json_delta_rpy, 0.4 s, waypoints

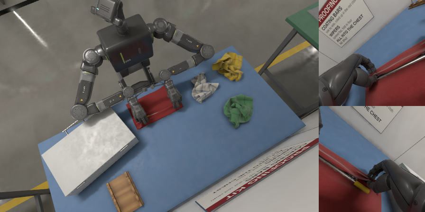R 420 -114 883, 31 0 -95, 95 1 31, 10, tips 15 36 124, 24 60 126, 6 60 125, -10 41 63, -22 40 56. L 424 109 882, 31 0 -95, -95 -1 -31, 11, tips 15 -34 124, 24 -59 125, 6 -60 125, -10 -41 65, -21 -40 58. Base. Camera 824 -136 2019, -36 12 -92, 46 89 -6

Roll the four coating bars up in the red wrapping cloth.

{"right": {"position": {"x": 4.7, "y": -0.1, "z": 1.2}, "rotation": {"roll": 0.0, "pitch": 0.1, "yaw": 0.0}, "grip": 0.29, "thumb": {"thumb_x": -0.3, "thumb_y": -13.7, "thumb_z": 0.2}, "index": {"index_x": 0.0, "index_y": 7.5, "index_z": -0.1}, "middle": {"middle_x": 0.4, "middle_y": 7.9, "middle_z": 0.3}, "ring": {"ring_x": 0.0, "ring_y": -0.2, "ring_z": 3.5}, "little": {"little_x": 0.4, "little_y": -0.1, "little_z": 2.2}}, "left": {"position": {"x": 5.2, "y": 0.0, "z": 2.0}, "rotation": {"roll": 0.0, "pitch": 0.0, "yaw": 0.1}, "grip": 0.26, "thumb": {"thumb_x": -0.3, "thumb_y": 8.9, "thumb_z": 0.0}, "index": {"index_x": 0.0, "index_y": -9.3, "index_z": 0.8}, "middle": {"middle_x": 0.2, "middle_y": -8.7, "middle_z": 0.1}, "ring": {"ring_x": 0.0, "ring_y": 1.0, "ring_z": 2.0}, "little": {"little_x": 0.1, "little_y": 0.3, "little_z": 1.8}}, "base": {"forward": -0.1, "left": 0.2, "turn_left": 0.0}}
